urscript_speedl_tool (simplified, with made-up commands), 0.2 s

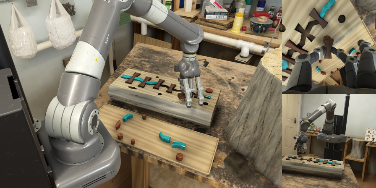R 215 627 921, 2 100 -6, 26 -7 -96, 9, tips 0 -19 175, 30 97 176, 0 14 178, -30 99 175. Base. Camera 794, 0 57 82, 100 0 0

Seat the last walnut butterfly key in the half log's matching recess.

speedl(in_tool([0.071, -0.131, -0.024, -0.03, 0.07, -1.37]), a=5)
rq_move(255)
set_thumb([0.000, 0.000, 0.000])
set_index([0.000, -0.007, 0.000])
set_middle([0.000, 0.000, 0.000])
set_ring([0.000, -0.006, 0.002])
set_base([0.000, 0.000, 0.00])
